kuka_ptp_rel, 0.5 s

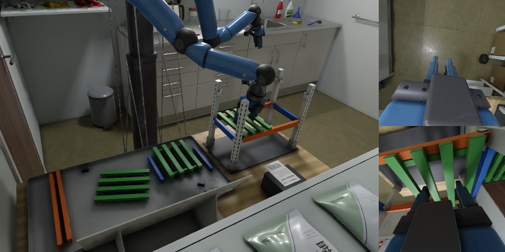R joints -18 46 40 8 -97 34, 599 -16 166, -23 7 -97, -27 -96 0, 68. L joints 77 11 109 1 -98 -5, 192 690 244, 10 37 -92, 95 -31 -2, 22. Torso joints 845. Base. Camera 1064 -825 730, -57 60 -56, 70 71 5

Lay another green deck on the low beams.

R: PTP_REL {A1 0.23, A2 -2.44, A3 11.14, A4 0.19, A5 -8.13, A6 0.68}
L: PTP_REL {A1 0.06, A2 -0.03, A3 0.05, A4 0.04, A5 -0.01, A6 -0.04}
